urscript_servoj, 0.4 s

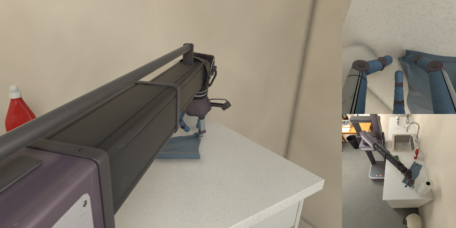R joints -41 212 211 6 -70 -160, 744 645 945, 19 30 -93, -91 -30 -28, 30, tips 0 -23 147, 20 11 147, -20 11 147. Torso joints 695. Camera 250 -27 1330, 48 80 -37, 86 -51 1
servoj([-0.7223, 0.212, 0.211, 0.1076, -1.2224, -2.7851])
rq_move(202)
set_thumb([0.000, -0.023, 0.147])
set_index([0.020, 0.011, 0.147])
set_middle([-0.020, 0.011, 0.147])
set_torso([0.695])

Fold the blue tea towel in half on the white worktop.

servoj([-0.7422, 0.246, 0.244, 0.0246, -1.4766, -2.7484])
set_index([0.019, 0.011, 0.147])
